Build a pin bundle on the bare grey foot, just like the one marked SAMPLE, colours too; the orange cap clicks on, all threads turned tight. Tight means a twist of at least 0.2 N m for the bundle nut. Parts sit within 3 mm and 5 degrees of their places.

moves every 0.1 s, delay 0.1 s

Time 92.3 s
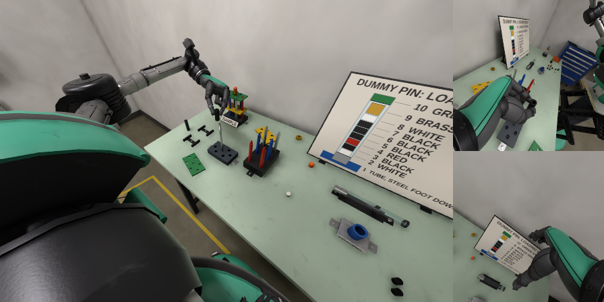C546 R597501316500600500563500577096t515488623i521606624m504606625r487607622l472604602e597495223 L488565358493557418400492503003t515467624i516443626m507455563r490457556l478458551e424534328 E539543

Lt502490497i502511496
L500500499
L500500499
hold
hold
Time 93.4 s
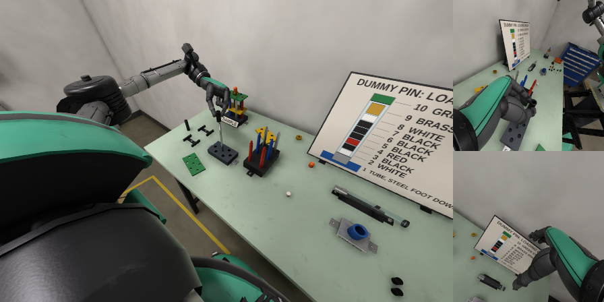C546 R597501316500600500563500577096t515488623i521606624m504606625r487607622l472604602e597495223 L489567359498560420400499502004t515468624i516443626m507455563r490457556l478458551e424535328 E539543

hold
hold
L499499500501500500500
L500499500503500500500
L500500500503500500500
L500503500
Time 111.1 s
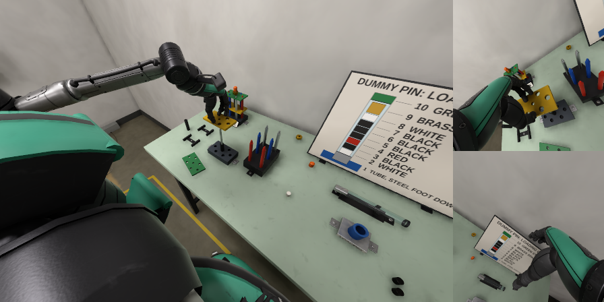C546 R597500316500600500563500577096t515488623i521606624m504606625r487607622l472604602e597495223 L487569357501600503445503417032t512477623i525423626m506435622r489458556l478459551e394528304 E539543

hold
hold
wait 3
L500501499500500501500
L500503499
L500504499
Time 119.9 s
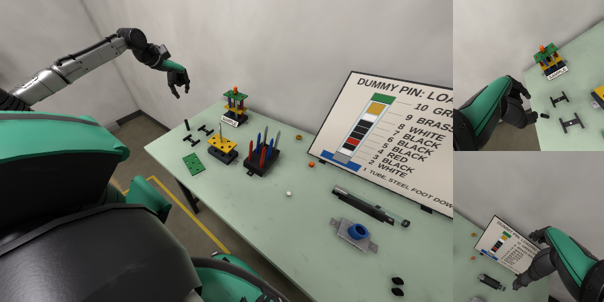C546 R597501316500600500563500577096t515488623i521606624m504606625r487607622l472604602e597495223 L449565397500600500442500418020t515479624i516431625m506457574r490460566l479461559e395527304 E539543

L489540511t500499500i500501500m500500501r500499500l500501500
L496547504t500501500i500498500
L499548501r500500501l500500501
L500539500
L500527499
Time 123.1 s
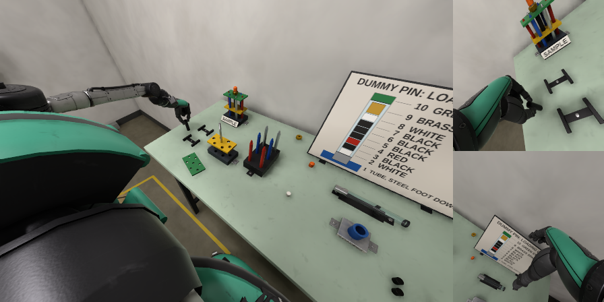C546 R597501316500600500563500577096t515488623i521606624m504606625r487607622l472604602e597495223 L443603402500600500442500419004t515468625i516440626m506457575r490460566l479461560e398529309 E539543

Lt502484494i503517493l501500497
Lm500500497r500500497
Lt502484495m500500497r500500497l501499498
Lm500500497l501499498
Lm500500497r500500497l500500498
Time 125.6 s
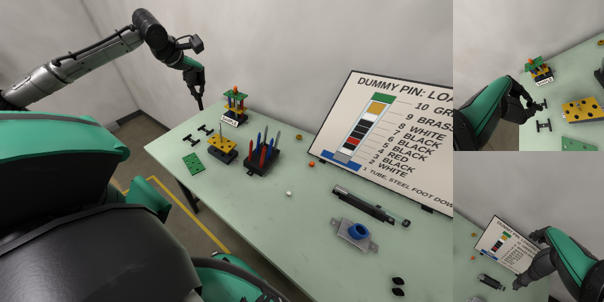C546 R597500316500600500563500577096t515488623i521606624m504606625r487607622l472604602e597494223 L473557371499600500458500409003t515466624i517442625m506455563r490457556l478458551e394526303 E539543

L534500467499494500500
L524504477499496500500
L513508488499498500500
L504506495
hold
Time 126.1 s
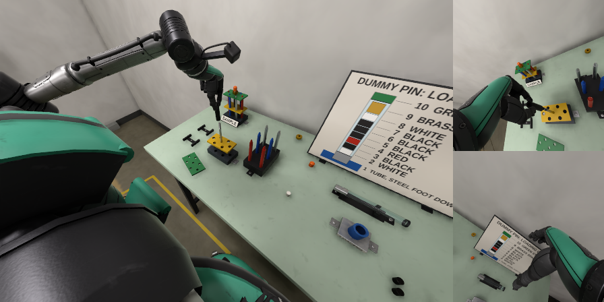C546 R597500316500600500563500577096t515488623i521606624m504606625r487607622l472604602e596494223 L488558357500600500466500406003t515466624i517442625m506455563r490457556l478458551e398526309 E539543

hold
L500500500
hold
hold
Lt503484495i502515495
hold
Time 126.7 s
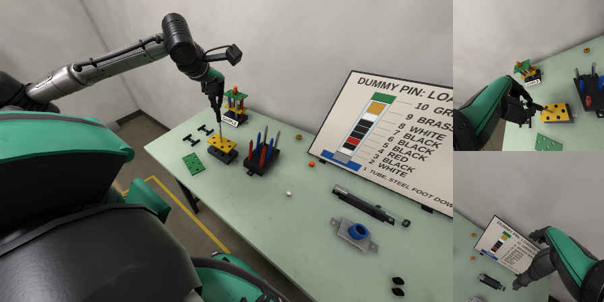C546 R597500316500600500563500577096t515488623i521606624m504606625r487607622l472604602e597494223 L488559357500600500466500406003t515466624i517442625m506455563r490457556l478458551e398526309 E539543

L500499500
L501499501500500501500
L502500502
L502502502500500501500
L500503501
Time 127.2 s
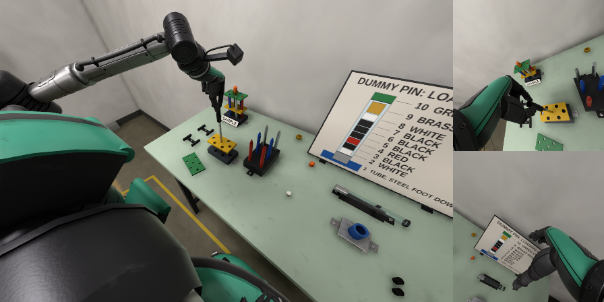C546 R597500316500600500563500577096t515488623i521606624m504606625r487607622l472604602e597494223 L488559357499600500466499406003t516466624i516441626m506455563r490457556l478458551e399526310 E539543

L499504500
L499504499
L500505500
L500505500
L500504500
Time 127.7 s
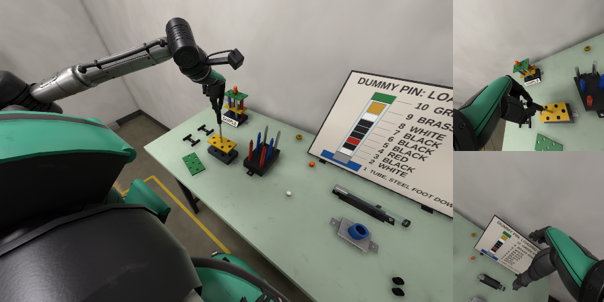C546 R597500316500600500563500577096t515488623i521606624m504606625r487607622l472604602e597494223 L488562357499600500466499406003t516466624i516441626m506455563r490457556l478458551e399526310 E539543

L500504500
L500504499
L500504499
hold
L500501500t501485495i503516493
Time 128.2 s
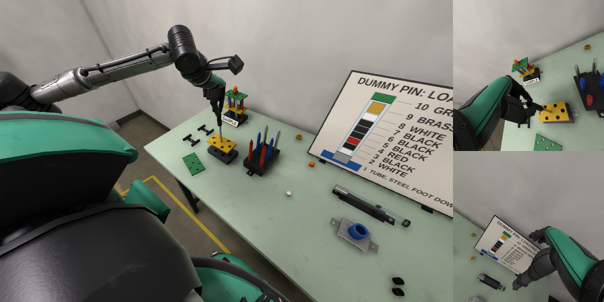C546 R597500316500600500563500577096t515488623i521606624m504606625r487607622l472604602e597494223 L488564357499600500466499406003t516466624i516441626m506455563r490457556l478458551e399526310 E539543

hold
hold
L499506500499500497500
L499514500498500493500
L498520500497500491500e489503487
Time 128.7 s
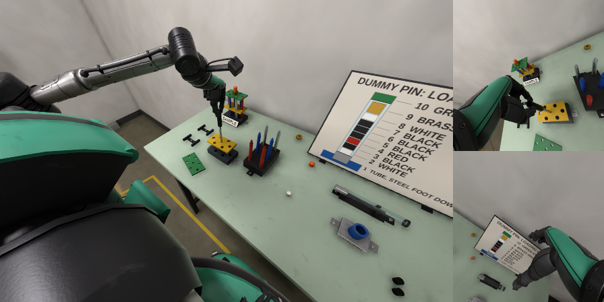C546 R597500316500600500563500577096t515488623i521606624m504606625r487607622l472604602e597494223 L488565357500600499466499406003t516466624i518442625m506455563r490457556l478458551e398526309 E539543

L498523501496500490500e489504487
L498524501497500490500
L498524501498500492500
L499524500498500495500
L500521500
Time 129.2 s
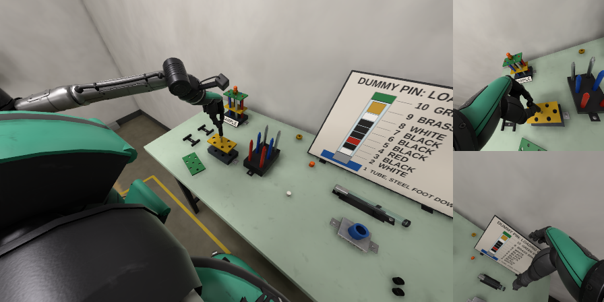C546 R597500316500600500563500577096t515488623i521606624m504606625r487607622l472604602e597494223 L488577357516598493466499406003t516466624i518442625m506455563r490457556l478458551e393527303 E539543

L500516500
L500511500
L500505500
hold
hold
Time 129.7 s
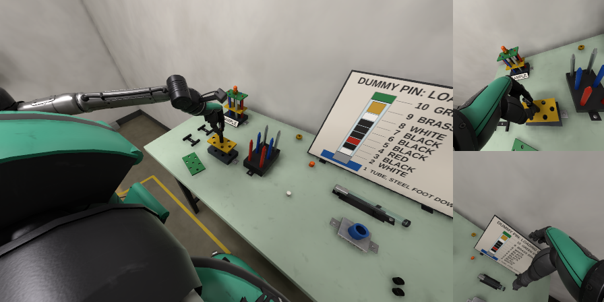C546 R597500316500600500563500577096t515488623i521606624m504606625r487607622l472604602e597494223 L488585357518598492466499406003t515466624i518442625m506455563r490457556l478458551e393527302 E539543

Lt503484494
Lt502488496i500511496
L500500500t501496499i500504499
Lt500501500i501500500
Li501499500
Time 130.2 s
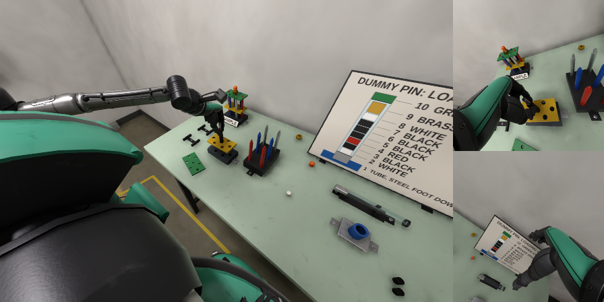C546 R597500316500600500563500577096t515488623i521606624m504606625r487607622l472604602e597494223 L488585357518598492466499406004t516467624i517441625m506455563r490457556l478458551e393527302 E539543

Lt499502500i500498500
Lt500502500i500498500
Lt500504500i500496500
Lm500500501
Li499497500m500501505r500500503l500500503
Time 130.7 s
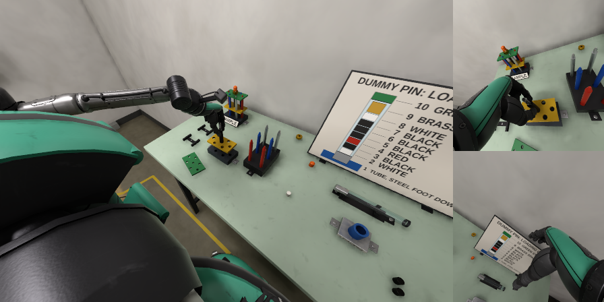C546 R597500316500600500563500577096t515488623i521606624m504606625r487607622l472604602e597494223 L488585357518598492466499406011t515471624i518437625m506455563r490457556l478458551e393527302 E539543

Li498498500m500501506r500502506l501502505
Li498498500m500500506r500504505l501503506
Lm500500506r500502505l500501503
Li499499500m500501504r500499503l500500502
Lm500501504r500499503l500500502
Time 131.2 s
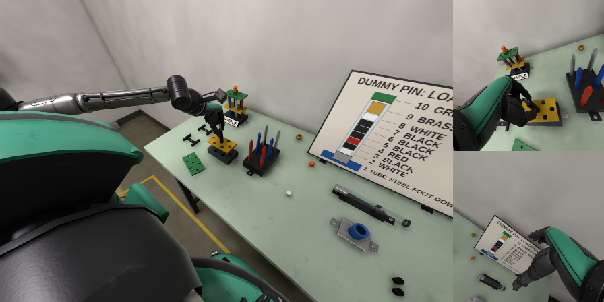C546 R597500316500600500563500577096t515488623i521606624m504606625r487607622l472604602e597494223 L488585357518598492466499406012t515472624i516434625m507456571r490460563l478460557e393527302 E539543

Lr500500502l501501502
L500498500l501501502
L500492500r500501501
L500484500
L500474499
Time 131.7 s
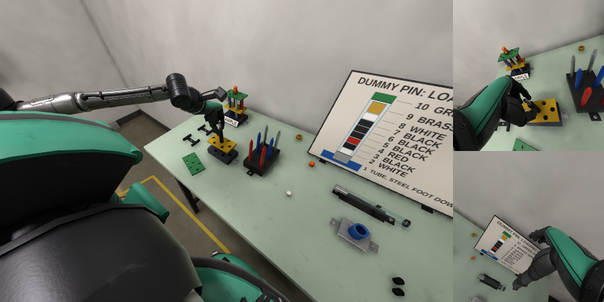C546 R597500316500600500563500577096t515488623i521606624m504606625r487607622l472604602e597494223 L488583357518598492466499406012t515472624i515434625m507457574r490460566l479461560e393527302 E539543

L500467499
L500465500
L500467500
L500474500
L500482500
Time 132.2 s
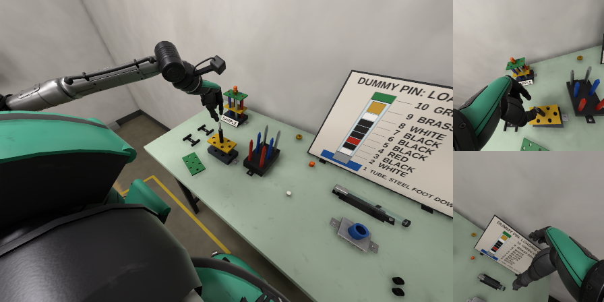C546 R597500316500600500563500577096t515488623i521606624m504606625r487607622l472604602e597494223 L488566357518598492466499406012t515472624i515434625m507457574r490460566l479461560e393526302 E539543

L500491500
hold
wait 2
Lt500502501i500498501m500500501
Lt499510502i500489502m499499509
Lt499523502i502476502m498487534
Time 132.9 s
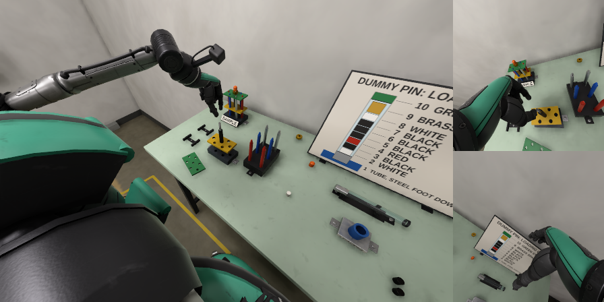C546 R597500316500600500563500577096t515488623i521606624m504606625r487607622l472604602e597494223 L488563357518598492466499406014t515474625i515432626m507457575r490460566l479461560e393526303 E539543

Lt500533499i506469499m497463547
Lt501528497i505475497m500442538
Lt501519496i506484496m502450517
Li504492498m502474502
Lt500504499m501489499
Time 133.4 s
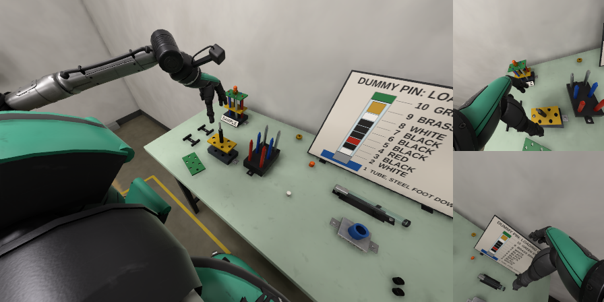C546 R597500316500600500563500577096t515488623i521606624m504606625r487607622l472604602e597494223 L488563357518598492466499406096t515510623i522396624m506400626r490460566l479461560e393526303 E539543

Lm500496500
hold
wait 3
L511500498501500501500t500489502i500506501m500506500
L524500497501501502500t500483502i500511501m500511500
L538500495502502504500t500484501i500513501m500512500
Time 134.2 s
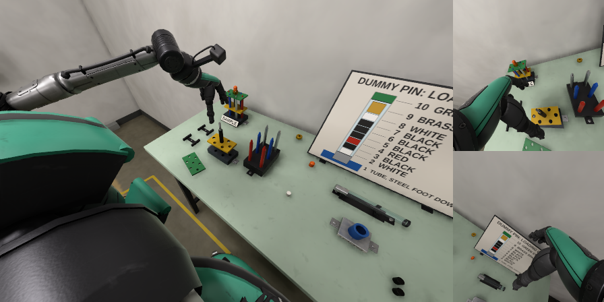C546 R597500316500600500563500577096t515488623i521606624m504606625r487607622l472604602e597494223 L491563357517598493466499406095t515507624i524398625m506397625r490460566l479461560e397526307 E539543

L547500494502502505500t500488500i500512500m500512500
L553499493502502505500t500489500i500512500m500512500e544498542
L555499493503502505500t500487500i500511500m500512500
L555498493503502505500t500486500i500512500m500512500
L554501492503502505500t500489500i500512500m500512500
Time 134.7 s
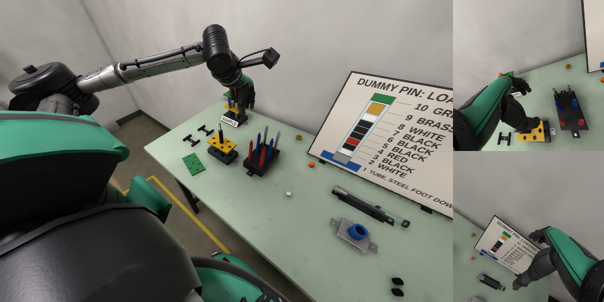C546 R597501316500600500563500577096t515488623i521606624m504606625r487607622l472604602e597495223 L514563354509599496462500407057t515488625i524416625m506415625r490460566l479461560e415527324 E539543

L553501492503503505500t500491500i500512500m500512500e557495522
L549505493503503504500t500493500i500511500m500512500
L536516495502501503500t500497499i500502499m500502499
L520527497t500500499i500502500m500501500
L507529499501501500500t500500499i500501500m500501500
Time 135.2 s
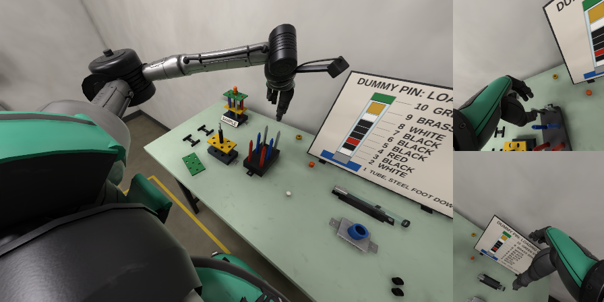C546 R597501316500600500563500577096t515488623i521606624m504606625r487607622l472604602e596495223 L540568350500600500459500409028t515474624i524432625m506431625r490460566l479461560e444527334 E539543

L501523500t500493499i500506500m500505500r500500499l500500499
L499513499t500500501i500502500m500501500r500500501l500499500
Lt500501501i500501500m500501500r500500501l500499500
Lt500495499i499503499m500504499r500500499l500500499
L500499500t500498500i500501500m500501500r500500499l500501500
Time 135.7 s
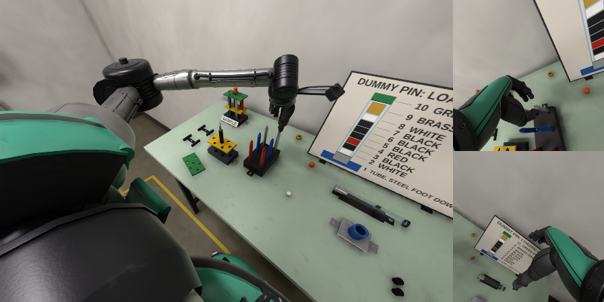C546 R597501316500600500563500577096t515488623i521606624m504606625r487607622l472604602e597495223 L541576350500600501458501409024t515473624i524435625m506433625r490460566l479460559e445530334 E539543

Lt499500500i500499500r499500500
Lt500503501r500500501
hold
Lt500501500
L500501500
L499506499499499500500
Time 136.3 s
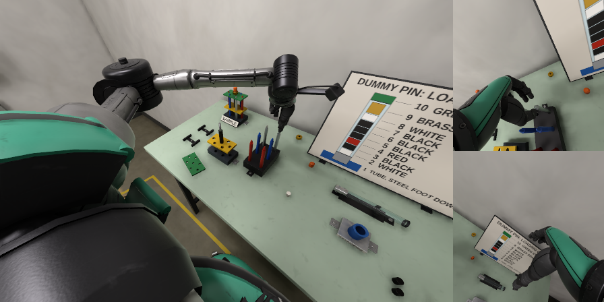C546 R597501316500600500563500577096t515488623i521606624m504606625r487607622l472604602e597495223 L541576350500600501458501409023t515472624i524434625m506434625r490460566l478461559e445530334 E539543

L497511499
L498515499
L499517500
L500516500
L500513500
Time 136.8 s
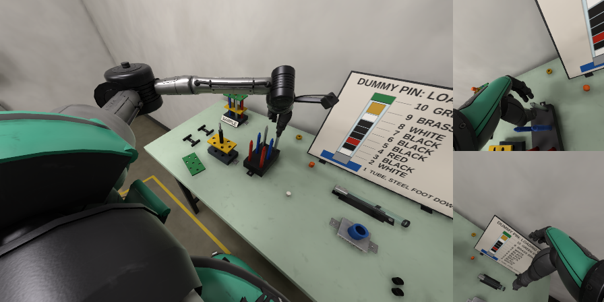C546 R597501316500600500563500577096t515488623i521606624m504606625r487607622l472604602e597495223 L541582350500600500459500409023t515472624i524434625m506434625r490460566l479461559e444532334 E539543

hold
L500502499
hold
hold
Lt500498500i500502500m500502500
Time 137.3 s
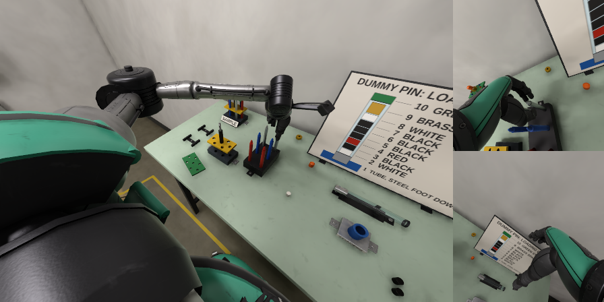C546 R597501316500600500563500577096t515488623i521606624m504606625r487607622l472604602e597495223 L541586350500600500459500409023t515472624i524434625m506434625r490460566l479461559e444533334 E539543

Lt500495500i500504500m500504500
Li500504500m500504500
Lt500496500i500504500m500504500
Lt500496500i500504500m500504500
Lt500496500i500504500m500504500
Lt500496500i500505500m500505500
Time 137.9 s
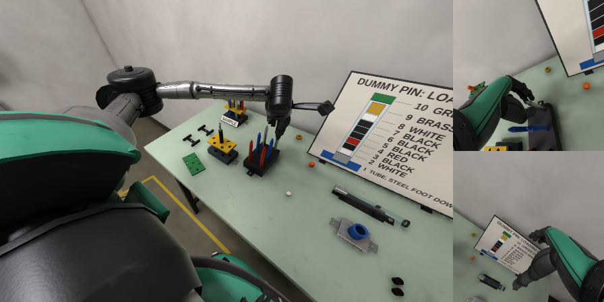C546 R597501316500600500563500577096t515488623i521606624m504606625r487607622l472604602e597495223 L541586350500600500459500409011t515466624i524441625m506440625r490460566l479461559e444533334 E539543

Lt500496500i500505500m500505500
Lt499500500i500505500m500505500
Lt500497499i500501499m500501499
Lt501488496i499504498m500504497r500500498l500499499
Lt502480493i498506497m500506496r500500497l501500497
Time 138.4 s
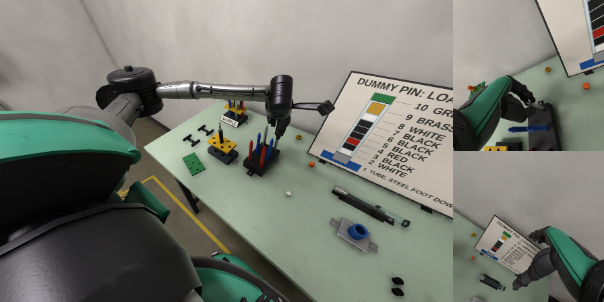C546 R597501316500600500563500577096t515488623i521606624m504606625r487607622l472604602e597495223 L541586350500600500459500409005t515465625i524445625m506444625r490460566l479461559e444533334 E539543

Lt502480492i498508497m500509496l501499497
Li498509497r500500497
Lr500500497l501499498
Lt501483493i498510496m499510495l500500498
Lr500500497l500500498
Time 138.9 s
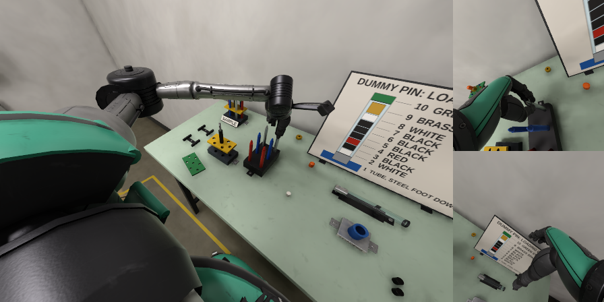C546 R597501316500600500563500577096t515488623i521606624m504606625r487607622l472604602e597495223 L540586350500600500459500409002t516462624i524445625m507444625r490460561l479460555e444533334 E539543

L500497500
L500488500r500499497l500499498e500491501
L499477500e500488500
L500463500e501487500
L500452500i498508497r499499498l500499498e502484500
L499448499e503481500
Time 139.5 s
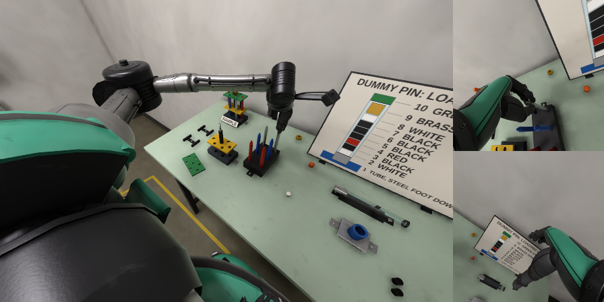C546 R597501316500600500563500577096t515488623i521606624m504606625r487607622l472604602e597495223 L541577350500600500459500409002t516461624i524446625m506444625r490459558l479459553e444530334 E539543

L499445499
L499447500r500498499
L495451501500501501500
L485460504500503501500
L473472506500506500500
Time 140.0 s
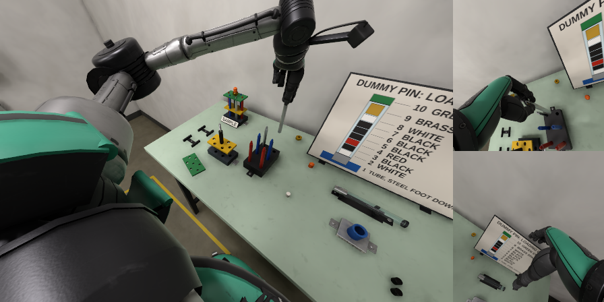C546 R598501316500600500563500577096t515488623i521606624m504606625r487607622l472604602e597495223 L540550350500600500459500409001t516461623i524446625m506444625r490457556l478458551e446521334 E539543

L460485509500509500500
L451494511500511500500
L446499513500512500500
L446500513500512500500
L447500512499512500500
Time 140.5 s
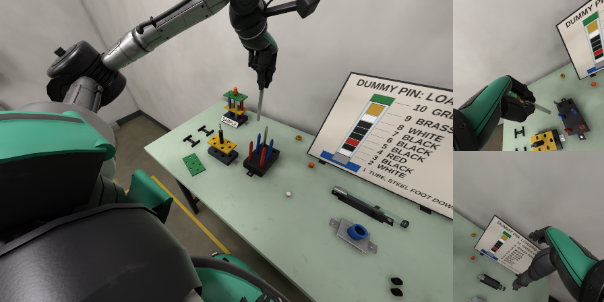C546 R597501316500600500563500577096t515488623i521606624m504606625r487607622l472604602e597495223 L519542356500600500444500417001t516461623i524446625m506444625r490457556l478458551e424522328 E539543

L448500512499512500500
L452503512500511500500
L457510510500509501500
L469523507500507501500e477506477
L482536505e482507482
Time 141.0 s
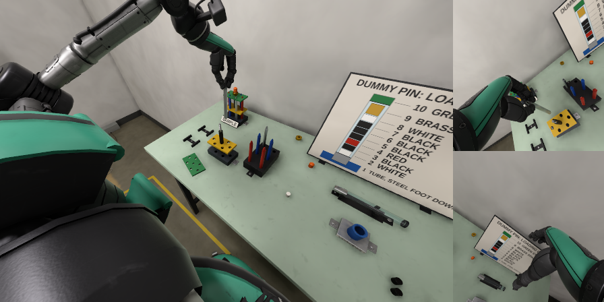C546 R597501316500600500563500577096t515488623i521606624m504606625r487607622l472604602e597495223 L491545363500600500428500431001t516461623i524446625m506444625r490457556l478458551e400526311 E539543

L493544502500502500500e488506487
L499545501e491503490
L500537500500500500500e495502494
L500525499
L500513499
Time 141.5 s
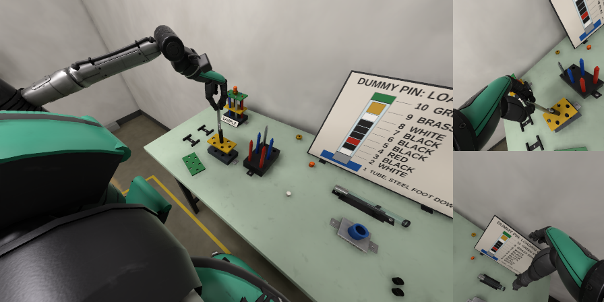C546 R597500316500600500563500577096t515488623i521606624m504606625r487607622l472604602e597494223 L487564363500600500426500433001t516461623i524445625m506444625r490457556l478458551e396527306 E539543

hold
hold
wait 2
L499499500500500498500
L499499500501500497500
L499500500501500497500
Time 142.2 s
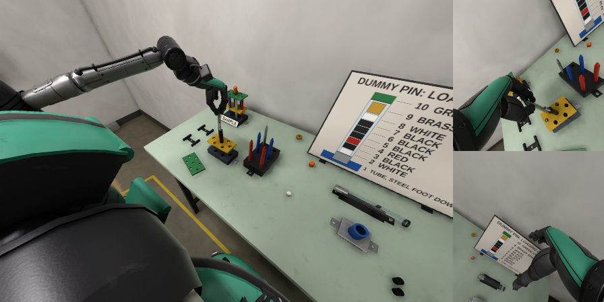C546 R597500316500600500563500577096t515488623i521606624m504606625r487607622l472604602e597494223 L487567363501600500426500433001t516461623i524445625m506444625r490457556l478458551e395527305 E539543

L498500500501500497500
hold
hold
hold
L500499500501500500500
L499499500503500499500
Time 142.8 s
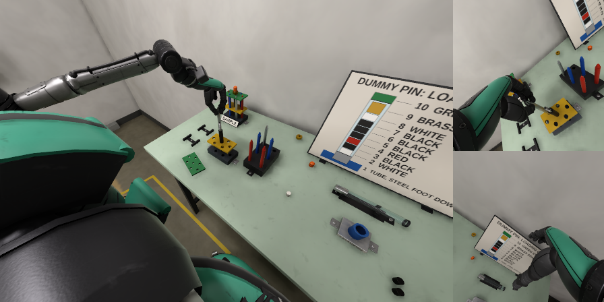C546 R597500316500600500563500577096t515488623i521606624m504606625r487607622l472604602e597494223 L487568363505600501426504433001t516461623i524445625m506444625r490457556l478458551e394527303 E539543

L499499500504500498500
L499500500
L499501500
L500503500
L500504500
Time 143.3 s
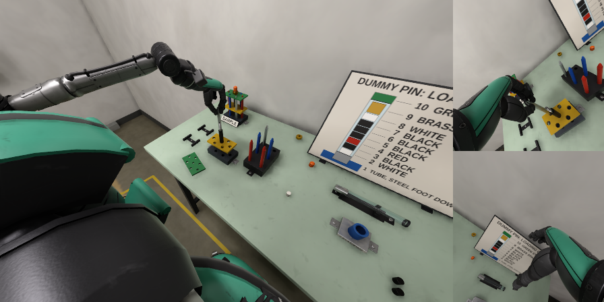C546 R597500316500600500563500577096t515488623i521606624m504606625r487607622l472604602e597494223 L487568364507600505426508433001t516461623i524445625m506444625r490457556l478458551e393527302 E539543

L500504500
L500504500t501484494i497509496m499511494
L500504500
L500504500
L500504500
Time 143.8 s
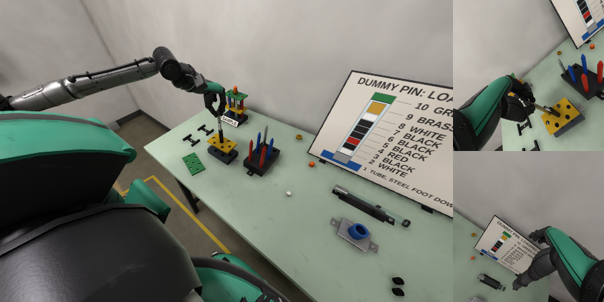C546 R597500316500600500563500577096t515488623i521606624m504606625r487607622l472604602e597494223 L487570364506600505426508433001t516461624i524446625m506444625r490457556l478458551e393527302 E539543

hold
L500501499
hold
hold
hold
L500508500
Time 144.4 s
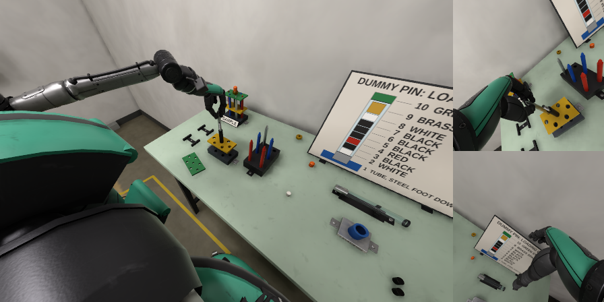C546 R597500316500600500563500577096t515488623i521606624m504606625r487607622l472604602e597494223 L487571364506600505426508433002t516461624i524446625m506444625r490457556l478458551e393527302 E539543

L500516500
L501519499
L501518499
L501515499
L500511500
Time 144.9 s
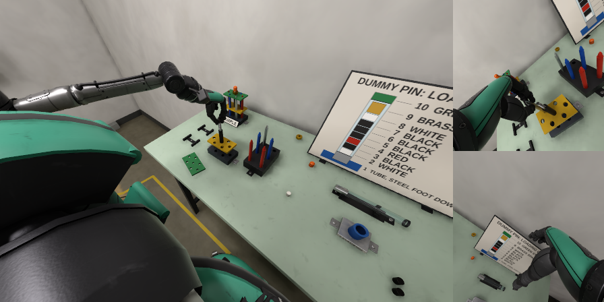C546 R597500316500600500563500577096t515488623i521606624m504606625r487607622l472604602e597494223 L487579363506600505426508433002t516461624i524446625m506444625r490457556l478458551e393527302 E539543

L500509500
L500508500
L500505500
hold
hold
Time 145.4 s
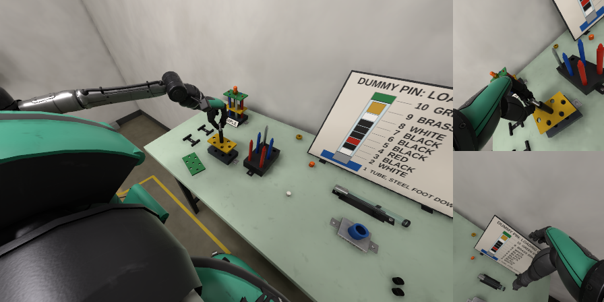C546 R597500316500600500563500577096t515488623i521606624m504606625r487607622l472604602e597494223 L487584364506600505426508433002t516461624i524446625m506444625r490457556l478458551e393527302 E539543

hold
Lt500492498i499504499m500505498
Lt500499500i500501500m500501500
Lt500501500i500499500m500499500
Lt500501500i500499500m500498500
Lt500502499i500498499m500498499
Lt500503499i500497499m500497499
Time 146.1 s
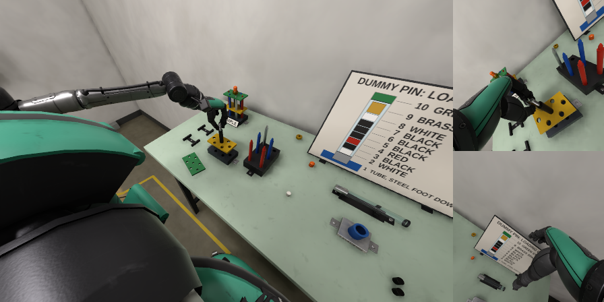C546 R597500316500600500563500577096t515488623i521606624m504606625r487607622l472604602e597494223 L487584364506600505426508433006t516464624i524443625m506442625r490457556l478458551e393527302 E539543

Li500497499
Lt500502500i500497500m500498500
Li500498501r500501502l500501501
Lt500502501i500498501m500499501r500502506l501502505
Lr500502505l500502504
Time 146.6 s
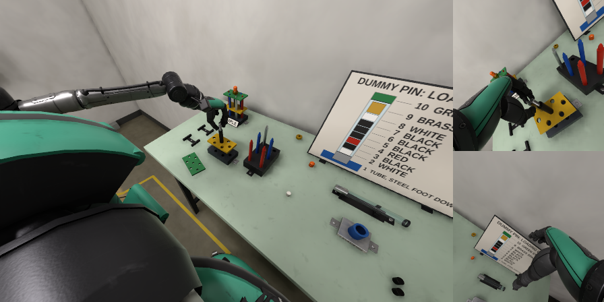C546 R597500316500600500563500577096t515488623i521606624m504606625r487607622l472604602e597494223 L487584364507600505426508433012t516467623i524439625m506439624r490458557l478459552e393527302 E539543

Lr500502504l501502504
Lr500502503l501502503
Lr500501503l501501503
hold
L500494499t500504500i500496500m500496500r500500502
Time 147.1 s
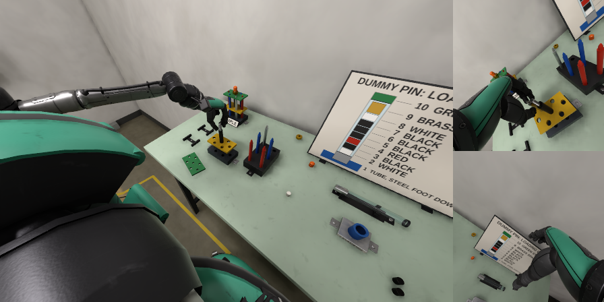C546 R597500316500600500563500577096t515488623i521606624m504606625r487607622l472604602e597494223 L487584364506600505426508433015t515468624i524439625m506439625r490461563l479462557e393527302 E539543

L500484499r500500502l500499501
L501473499
L504464498500499500500r500499501l500499501
L514465493499496501500
L527475487499493501500
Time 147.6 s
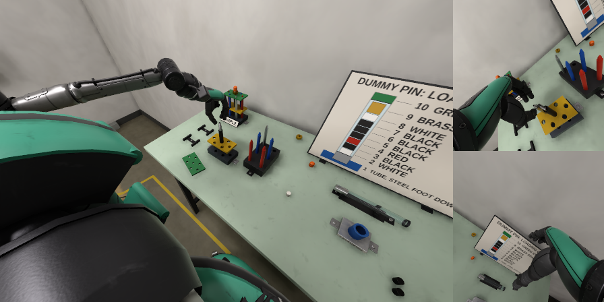C546 R597500316500600500563500577096t515488623i521606624m504606625r487607622l472604602e597494223 L488573363507600505426508433022t515472624i524435625m506435625r490460566l479461559e393526302 E539543

L538488483498491501500
L546496479498489502500
L549499477498488502500e540502540
L550500477498488502500e545499539
L549499477499488501500e552497536
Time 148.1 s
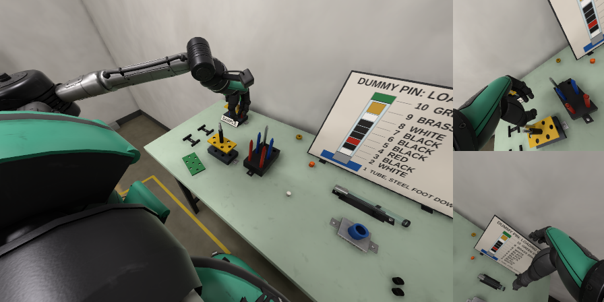C546 R597501316500600500563500577096t515488623i521606624m504606625r487607622l472604602e597495223 L507567353503600503439504421022t515472624i524435625m506435625r490460566l479461559e407528317 E539543

L549500476499488501500e558497532
L544504479498489501500
L534512484498491501500
L521520489499494501500
L509521495
